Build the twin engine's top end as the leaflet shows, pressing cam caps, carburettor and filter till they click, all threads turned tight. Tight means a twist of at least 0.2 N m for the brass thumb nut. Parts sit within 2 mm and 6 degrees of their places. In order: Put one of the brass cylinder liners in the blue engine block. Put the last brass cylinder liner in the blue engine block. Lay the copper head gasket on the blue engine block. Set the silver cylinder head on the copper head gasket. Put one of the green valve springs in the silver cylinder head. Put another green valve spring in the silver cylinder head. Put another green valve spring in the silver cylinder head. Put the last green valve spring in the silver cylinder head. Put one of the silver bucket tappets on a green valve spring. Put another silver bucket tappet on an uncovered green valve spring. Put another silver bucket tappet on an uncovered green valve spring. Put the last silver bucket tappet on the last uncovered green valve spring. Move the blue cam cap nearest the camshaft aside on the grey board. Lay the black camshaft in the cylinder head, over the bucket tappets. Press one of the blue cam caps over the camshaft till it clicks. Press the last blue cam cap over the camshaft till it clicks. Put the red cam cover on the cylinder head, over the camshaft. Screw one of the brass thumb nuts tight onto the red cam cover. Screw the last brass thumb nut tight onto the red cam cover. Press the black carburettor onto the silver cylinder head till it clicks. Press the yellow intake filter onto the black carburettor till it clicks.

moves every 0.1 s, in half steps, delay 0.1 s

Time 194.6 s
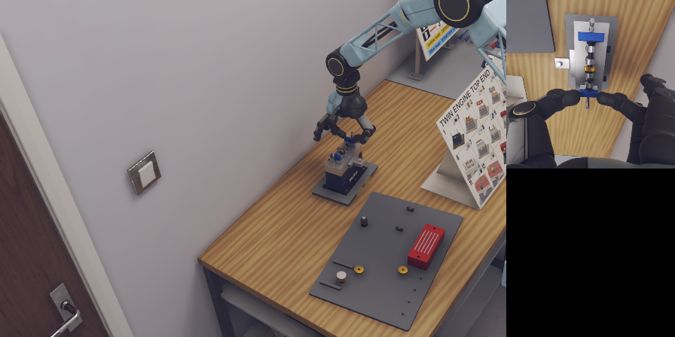C540 R529817650499600499418499557026t500471658i530595676m500520659r470595676e593677586

R500500500500500500500
hold
hold
hold
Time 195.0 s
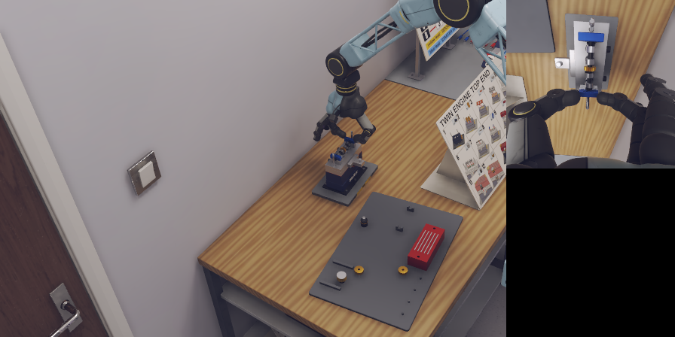C540 R529817650499600499418499557026t500471658i530595676m500520660r470595676e593677586

hold
Rt500503499m500496498
R500500500t500500499m500499500
R500498500t500499500m500501500
R500496500
R500488500t500498500m500502500
R500480500t500497500i500511494m500506500r500511495
R502468499t500494500i500520489m500509500r500520489
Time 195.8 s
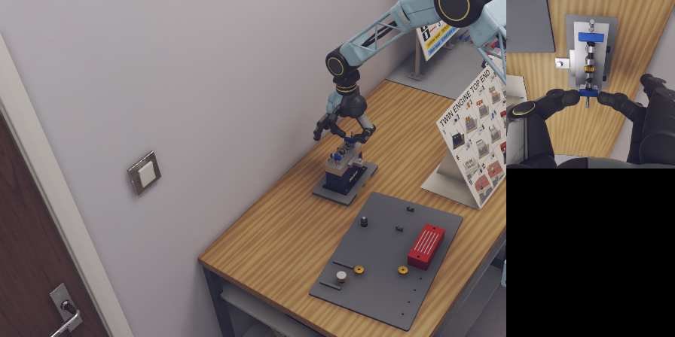C540 R529816650499600499418499557028t500470658i530595676m500521660r470595676e593676586

R504458495t500492502i500520488m500511500r500520488
R507456487t500490508i500517488m500512505r500515489
R510458476t500490512i500511491m500512510r500511492
R521466452i500508494m500509509r500507494
